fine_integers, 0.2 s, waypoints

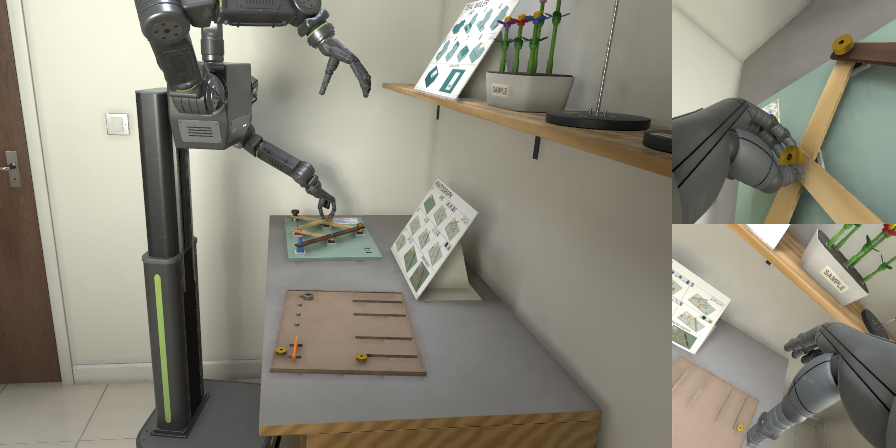R 453 -305 582, 0 0 -100, 100 0 0, 81, tips 13 -10 103, 18 89 104, 3 90 105, -11 90 102, -24 88 86. L 342 435 60, 0 1 -100, -85 -53 0, 16, tips 14 -24 104, 19 -54 106, 4 -52 105, -9 -36 47, -18 -35 43. Base. Camera 552 -1537 657, -8 95 -30, 99 10 3
45298,-30521,58166,-22206,-22205,21,8060,1256,-1037,10329,1774,8900,10427,332,8963,10528,-1053,8991,10218,-2366,8785,8576,34203,43509,6028,-27408,15285,104,1559,1381,-2447,10405,1926,-5352,10555,431,-5181,10488,-860,-3581,4716,-1822,-3486,4277,0,0,0

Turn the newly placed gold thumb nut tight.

45326,-30560,58148,-22201,-22199,27,8060,1252,-1034,10329,1776,8898,10428,330,8961,10528,-1056,8989,10218,-2368,8783,8577,34209,43488,5976,-27141,15764,116,21,789,-4848,9407,1736,-3918,10051,483,-4104,9985,-889,-3520,4681,-1766,-3403,4335,-2,7,2
